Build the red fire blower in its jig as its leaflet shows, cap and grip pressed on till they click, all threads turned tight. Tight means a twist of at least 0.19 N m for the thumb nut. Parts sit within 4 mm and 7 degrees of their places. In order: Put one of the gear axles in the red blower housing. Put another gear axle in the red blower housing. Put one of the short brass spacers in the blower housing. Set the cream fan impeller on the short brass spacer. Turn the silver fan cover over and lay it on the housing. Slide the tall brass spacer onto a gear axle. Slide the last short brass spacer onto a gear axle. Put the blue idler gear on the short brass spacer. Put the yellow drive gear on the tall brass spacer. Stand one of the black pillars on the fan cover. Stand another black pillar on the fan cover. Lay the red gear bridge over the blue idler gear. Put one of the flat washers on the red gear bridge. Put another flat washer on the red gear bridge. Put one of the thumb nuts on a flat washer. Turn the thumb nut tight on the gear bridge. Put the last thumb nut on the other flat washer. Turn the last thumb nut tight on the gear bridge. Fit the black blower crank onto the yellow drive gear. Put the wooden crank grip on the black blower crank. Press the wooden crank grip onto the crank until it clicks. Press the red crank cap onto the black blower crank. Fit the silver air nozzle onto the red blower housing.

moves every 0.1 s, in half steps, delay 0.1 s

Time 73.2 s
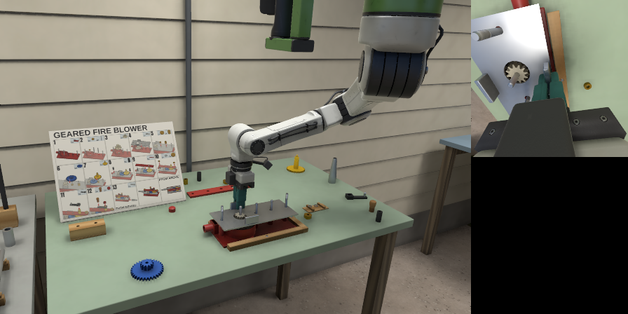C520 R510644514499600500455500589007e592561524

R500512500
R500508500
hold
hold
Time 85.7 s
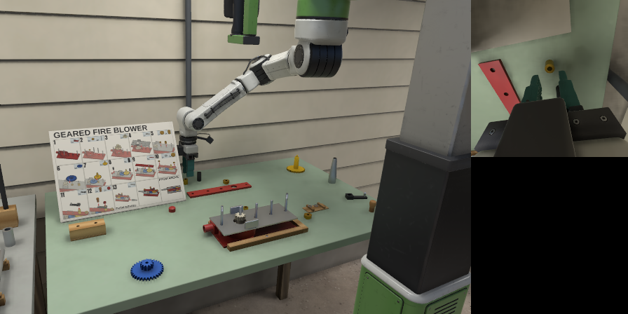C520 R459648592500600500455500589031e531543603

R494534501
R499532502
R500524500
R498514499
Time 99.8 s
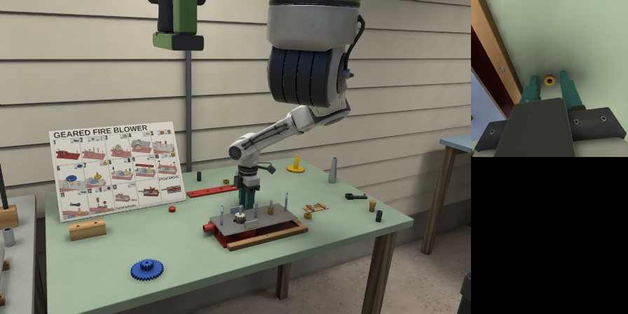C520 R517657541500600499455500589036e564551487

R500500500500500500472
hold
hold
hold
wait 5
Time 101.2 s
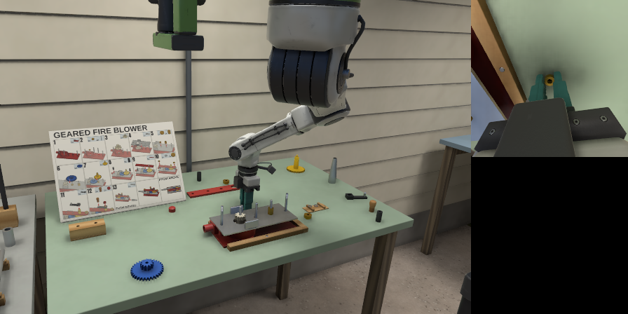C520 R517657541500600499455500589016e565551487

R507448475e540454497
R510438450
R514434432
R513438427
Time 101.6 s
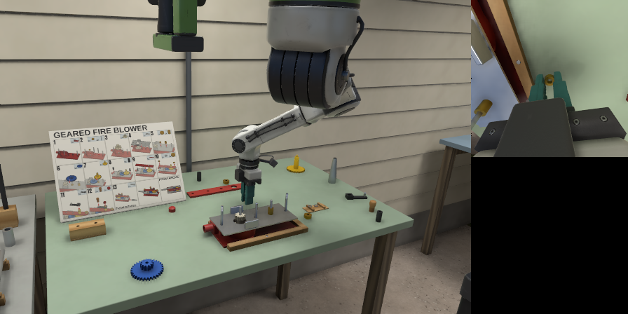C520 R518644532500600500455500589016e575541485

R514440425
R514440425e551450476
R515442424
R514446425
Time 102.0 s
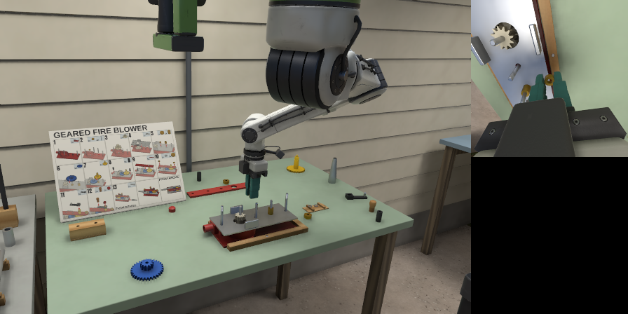C520 R521633518500600500455500589016e587531479

R510466440
R506486459
R504498478
hold
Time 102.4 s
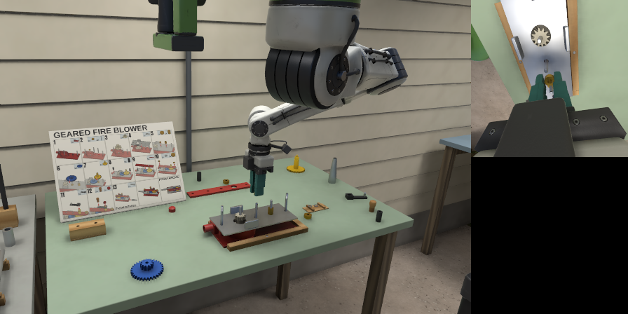C520 R523627507500600500455500589016e592528475

hold
hold
hold
R500514500
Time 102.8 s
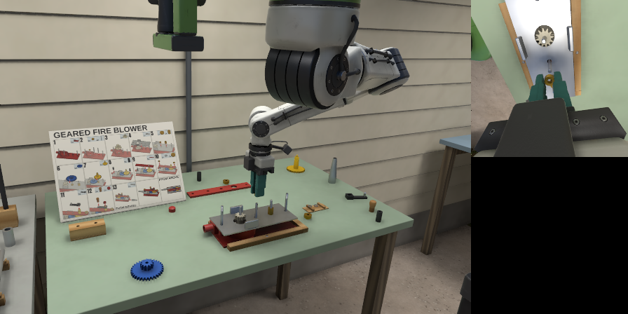C520 R523627507500600499455500589016e592528475

R500528500
R500528500
R500520500
R500514500
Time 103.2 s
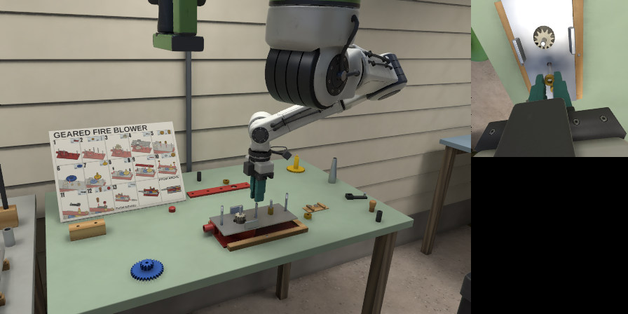C520 R523632507500600499455500589016e592532476

R500510500
R500508500
R500510500
R501528498
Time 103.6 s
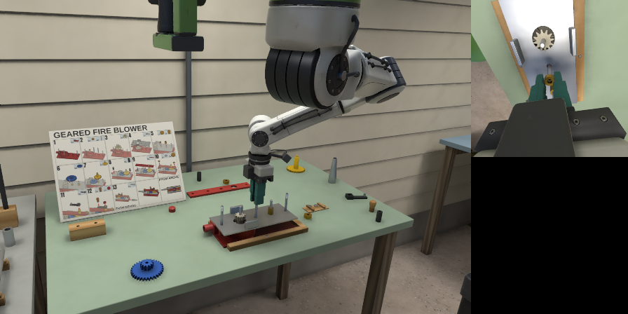C520 R523635507500600499455500589016e591533476

R501546498
R500552500e488532503
R498546499
R500530500
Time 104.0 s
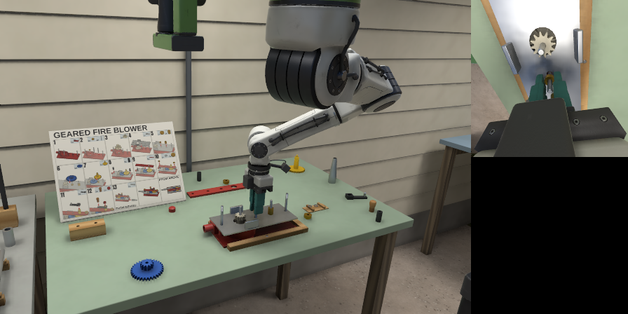C520 R523644507500600499455501589016e589540476

R500514500
hold
R500500500
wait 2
R500500500500500500510
R500500500500500500508
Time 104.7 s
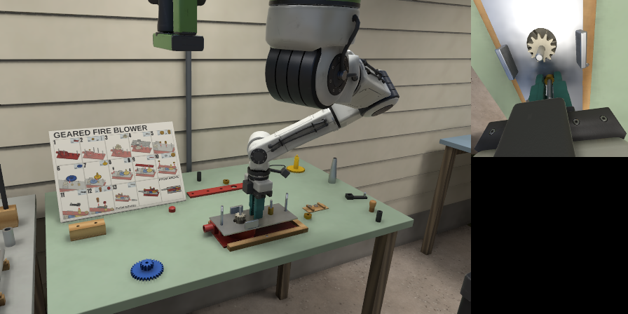C520 R523646507500600499455500589016e589541476

hold
hold
hold
hold
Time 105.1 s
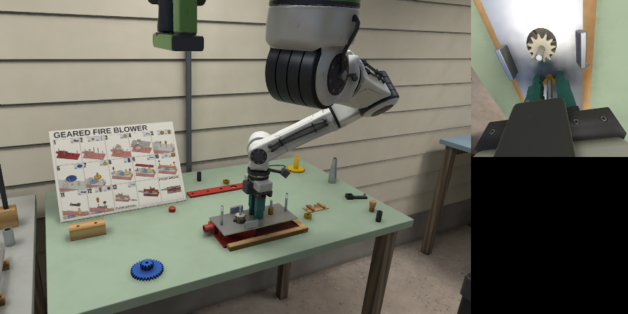C520 R523646507500600499455500589024e589541476

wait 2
R501484498
R501468498
R500450500
R497438498500500500527
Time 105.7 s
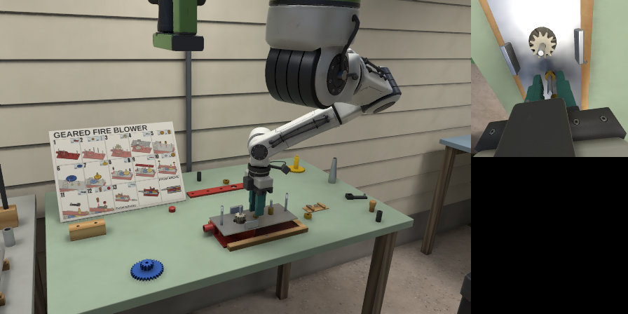C520 R523640507500600500455500589024e590537476

R490420493
R479414484500502500500
R455432466e490460513
R433460446e472486524
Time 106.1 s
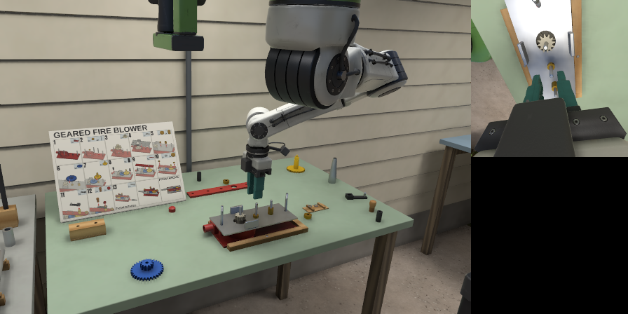C520 R519625503500600500456500590036e591527477

R419490438e456518532
R416510436500502500500e450536532
R415520433
R417524434500502500500
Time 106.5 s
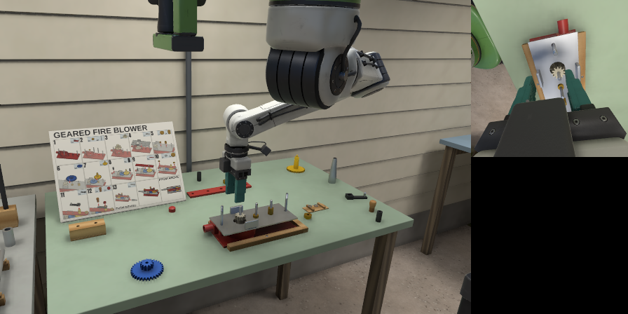C520 R501625490500600500456500590051e581533483

R417526434
R416526436499502502500
R416524436
R416524436500502500500
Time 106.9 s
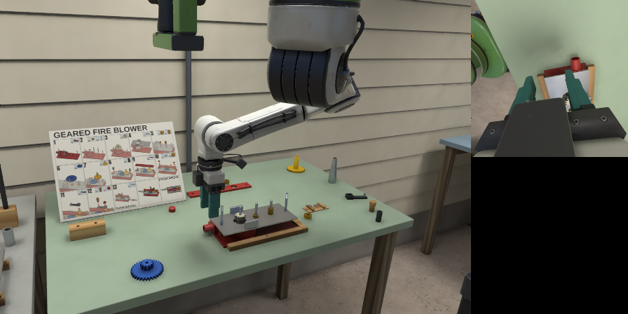C520 R484630476500600500458500591051e565546488

R417524434e406550514
R417524434500502500500e404546510
R417526437
R417526437500502500500
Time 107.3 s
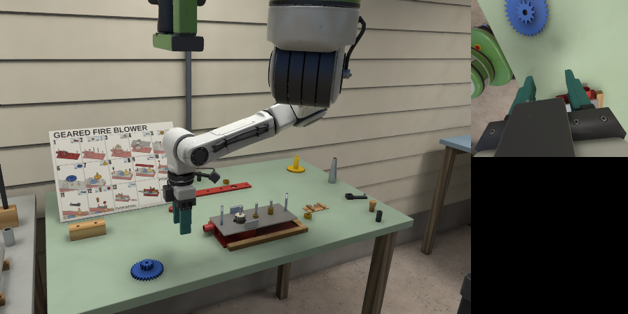C520 R466636462500600500459500591051e545556490

R420532437
R426540441500502500500
R447546457
R471544478
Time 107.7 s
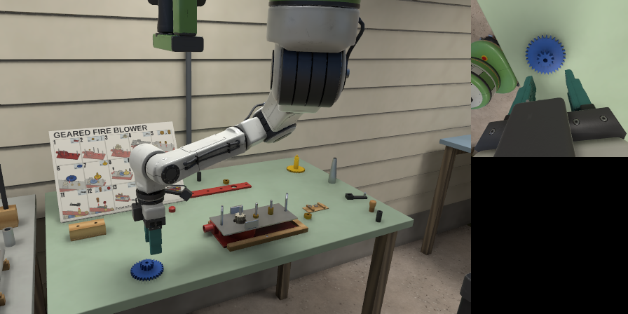C520 R452644451501600500460500592051e527566486

R489526492
R497508498
hold
hold
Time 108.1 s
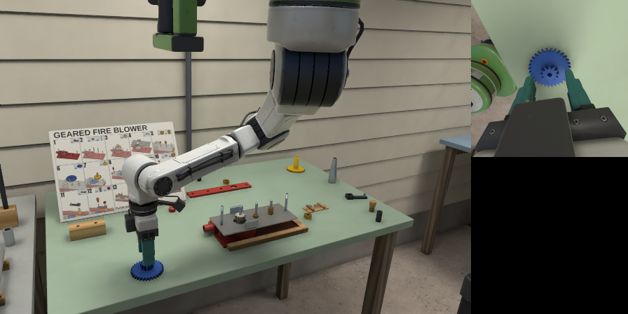C520 R450647449500600500460500592051e526569485

hold
R500512500502514501500
R500524500502526501500e507522488
R500530500500522500500e504520488
R500528503
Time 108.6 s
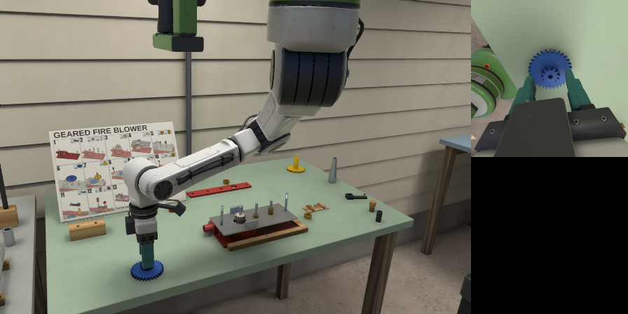C520 R450651450500600500472500596051e526572483

R500522500
R500514500
R500506500
hold
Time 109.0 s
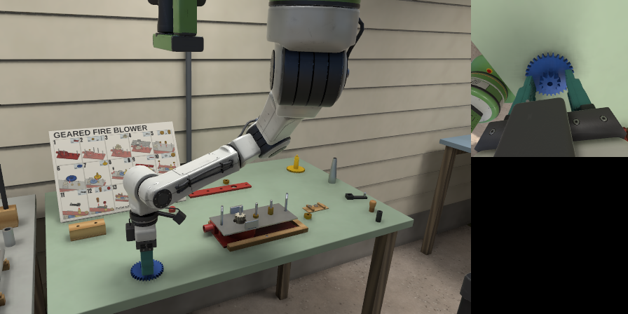C520 R450655450500600500472500596051e526573482

hold
R500500500500500500470
hold
hold
hold
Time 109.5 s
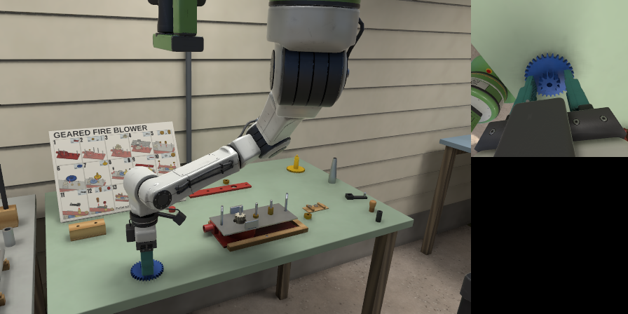C520 R450655450500600500472500596039e526573482

hold
hold
hold
hold
R501482498
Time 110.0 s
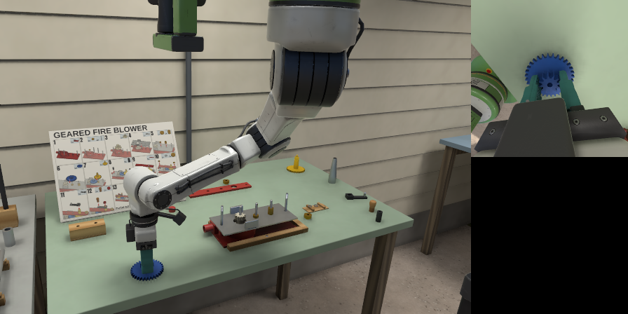C520 R450655450500600500472500596033e526573482

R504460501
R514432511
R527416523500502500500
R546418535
